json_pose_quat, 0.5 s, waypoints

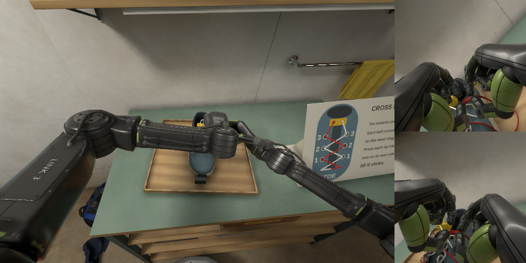R 537 -75 132, 24 89 -38, 93 -10 36, 0, tips 17 37 106, 19 53 109, 6 46 62, -10 44 55, -22 42 50. L 536 -60 140, 40 10 -91, -92 8 -39, 2, tips 17 -34 106, 18 -60 108, 7 -43 71, -10 -41 64, -22 -40 57. Base. Camera 104 -1 574, 71 2 -71, 2 -100 0
{"right": {"position": [0.537, -0.075, 0.132], "rotation": [0.244, -0.548, -0.626, -0.499], "gripper": 0.000, "thumb": [0.017, 0.037, 0.106], "index": [0.019, 0.053, 0.109], "middle": [0.006, 0.046, 0.062], "ring": [-0.010, 0.044, 0.055], "little": [-0.022, 0.042, 0.050]}, "left": {"position": [0.536, -0.060, 0.140], "rotation": [0.182, -0.672, 0.710, -0.102], "gripper": 0.002, "thumb": [0.017, -0.034, 0.106], "index": [0.018, -0.060, 0.108], "middle": [0.007, -0.043, 0.071], "ring": [-0.010, -0.041, 0.064], "little": [-0.022, -0.040, 0.057]}, "base": [0.000, 0.000, 0.000]}

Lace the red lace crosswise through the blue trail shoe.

{"right": {"position": [0.539, -0.075, 0.120], "rotation": [0.230, -0.549, -0.636, -0.491], "thumb": [0.018, 0.047, 0.100], "index": [0.021, 0.042, 0.102], "middle": [0.006, 0.045, 0.062]}, "left": {"position": [0.538, -0.030, 0.145], "rotation": [0.143, -0.647, 0.722, -0.199], "middle": [0.007, -0.043, 0.074], "ring": [-0.010, -0.040, 0.065], "little": [-0.022, -0.040, 0.059]}}
